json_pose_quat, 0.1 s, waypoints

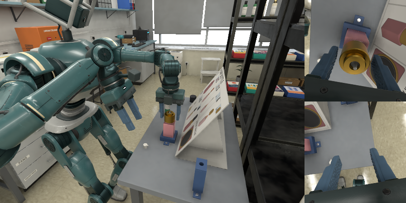R 434 -187 216, 41 4 -91, 11 -99 1, 51. L 485 25 119, 0 0 -100, 100 8 0, 59. Base. Camera 654 -551 499, -35 81 -46, 92 39 -3
{"right": {"position": [0.434, -0.187, 0.216], "rotation": [0.007, -0.976, -0.056, -0.209], "gripper": 0.051}, "left": {"position": [0.485, 0.025, 0.119], "rotation": [0.000, 0.677, 0.736, 0.003], "gripper": 0.059}, "base": [0.000, 0.000, 0.000]}

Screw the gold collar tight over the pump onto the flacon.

{"right": {"position": [0.434, -0.186, 0.215]}, "left": {"position": [0.485, 0.025, 0.118], "rotation": [0.000, 0.682, 0.732, 0.004], "gripper": 0.006}}
